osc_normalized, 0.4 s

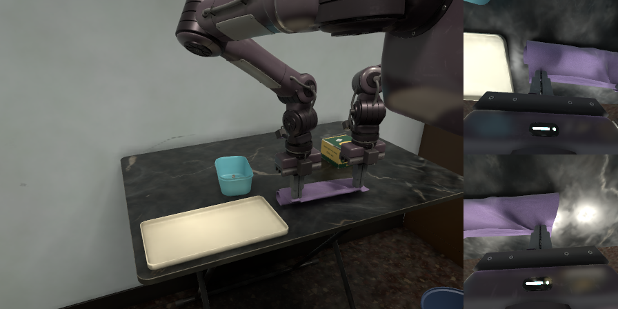R 385 -95 794, 0 1 -100, -3 -100 -1, 2. L 400 93 794, 0 -1 -100, -3 -100 1, 2. Base. Camera -281 505 1272, 86 -29 -42, -33 -94 -3

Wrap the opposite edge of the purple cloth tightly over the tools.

[-0.001, -0.005, -0.012, 0.000, 0.000, 0.000, 0.94, 0.000, 0.003, -0.012, 0.000, 0.000, 0.000, 0.94, 0.000, 0.000, 0.000]
